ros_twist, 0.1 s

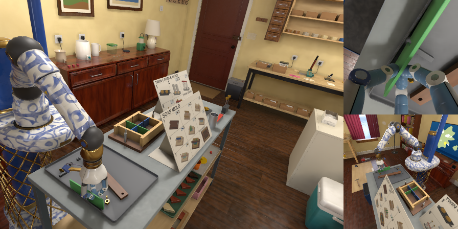R 550 -74 894, 0 0 -100, -3 100 0, 0, tips 0 -11 146, 5 4 145, -4 4 145. Base. Camera 998 -430 1549, -40 79 -47, 85 51 13

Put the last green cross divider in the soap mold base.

twist: {linear: {x: 0.001, y: 0.000, z: 0.058}, angular: {x: 0.00, y: 0.00, z: 0.00}}
gripper: {position: 0.037}
thumb: {thumb_x: 0.000, thumb_y: 0.000, thumb_z: 0.000}
index: {index_x: 0.000, index_y: 0.000, index_z: 0.000}
middle: {middle_x: 0.000, middle_y: 0.000, middle_z: 0.000}
cmd_vel: {linear: {x: 0.000, y: 0.000}, angular: {z: 0.00}}
